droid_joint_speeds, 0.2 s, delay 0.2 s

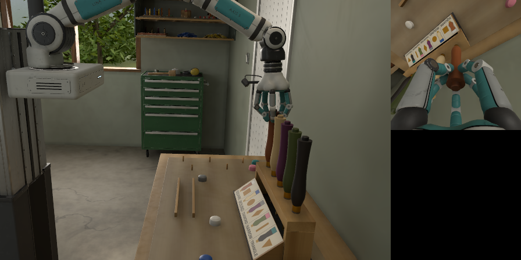R joints -1 55 64 -5 56 1, 771 -11 1161, 9 -8 -99, 100 4 9, 24, tips 0 -20 144, 19 -6 144, 12 16 144, -12 17 144, -19 -6 144. Torso joints 938. Base. Camera 492 -1089 1418, 2 96 -27, 100 -1 3

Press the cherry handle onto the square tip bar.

[0.00, 0.00, -0.01, 0.00, 0.00, 0.00, 0.93, 0.000, -0.095, 0.055, 0.125, -0.045, 0.095, 0.080, 0.101, 0.085, -0.075, 0.110, 0.090, -0.130, -0.040, 0.095, 0.000, 0.000, 0.000, 0.00]
